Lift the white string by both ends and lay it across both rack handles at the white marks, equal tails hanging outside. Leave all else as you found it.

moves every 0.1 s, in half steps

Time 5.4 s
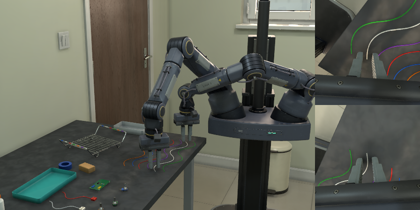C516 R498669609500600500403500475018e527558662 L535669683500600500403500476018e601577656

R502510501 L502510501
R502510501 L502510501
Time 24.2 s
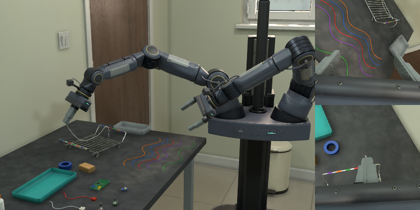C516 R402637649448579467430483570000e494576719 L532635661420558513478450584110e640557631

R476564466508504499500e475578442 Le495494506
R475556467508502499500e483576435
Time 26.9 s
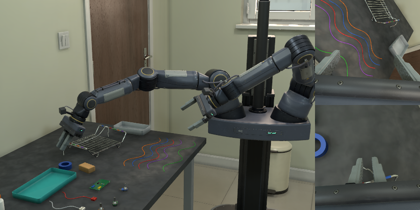C516 R397661643449583478432477569018e490599702 L532635661420558513478450584110e640556631

R512472504
R517456508
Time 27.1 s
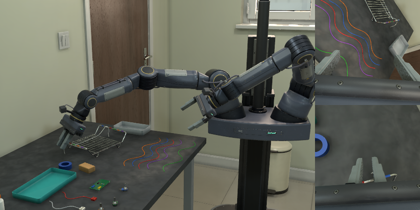C516 R398659643449583478432477569018e490597704 L532635661420558513478450584110e640556631

R523440513501500498514
R530426517502500494500
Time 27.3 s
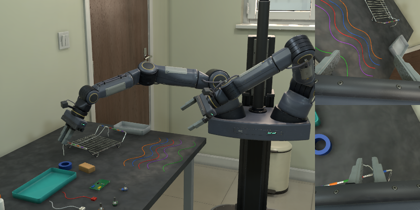C516 R400653645449583478432477569018e490592707 L532635661420558513478450584110e640556631

R536416526504498488540
R544406538506496479500
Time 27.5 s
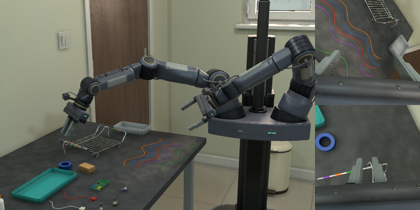C516 R404645647452585479431478569022e491585710 L532635661420558513478450584110e640557631

R550408553510494472540
R554412564515494466540
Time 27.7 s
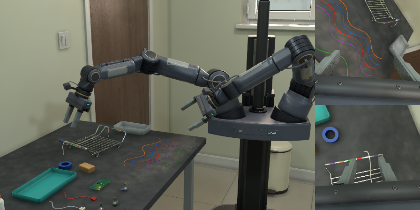C516 R408635652461590481428483567051e493580712 L532635661420558513478450584110e640557631

R555424572514494463540
R555430578513492464540
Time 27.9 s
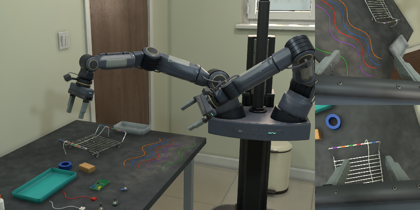C516 R414627659473595486425488565080e494576713 L532635661420558513478450584110e640557631

R555440585512494466530
R550452581511496473500
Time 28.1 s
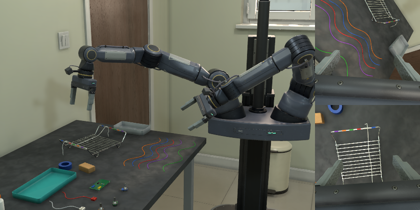C516 R419621667485598489422495562108e495574714 L532635661420558513478450584110e640557631

R544460573508496481500
R536470560504498488500
